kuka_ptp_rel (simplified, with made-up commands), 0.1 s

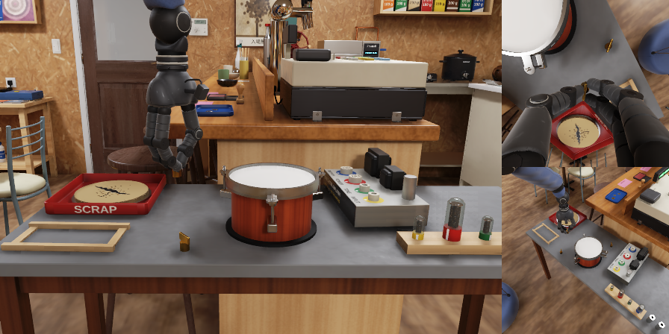R joints 1 125 -39 115 -43 17 1, 426 -768 151, 1 0 -100, -33 95 -1, 1, tips 0 -13 176, 15 11 178, -15 9 178. Torso joints 661. Base. Camera -358 -455 369, 82 -51 -27, -53 -85 1

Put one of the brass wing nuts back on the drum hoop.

PTP_REL {A1 -0.32, A2 0.68, A3 -0.11, A4 -1.36, A5 0.40, A6 1.51, A7 -4.61}
GRIP(0.0)
